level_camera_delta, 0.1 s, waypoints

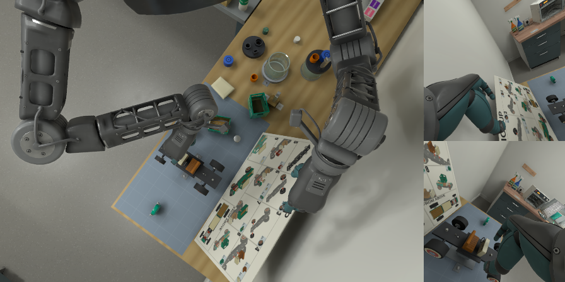R -82 875 121, -2 100 2, -62 0 -79, 34, tips 15 13 124, 15 80 125, 6 44 71, -10 41 63. L 173 633 4, 0 100 0, 32 0 95, 35, tips 15 -12 124, 15 -81 125, 7 -44 74, -10 -40 66. Base. Camera 1040, 1 99 17, 100 -1 0

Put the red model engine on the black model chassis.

R507508546505515503499t500500500i500501500m500499503r500500502 L500500500500499500501t499500500i499500500m500500499r500500499 B500500500
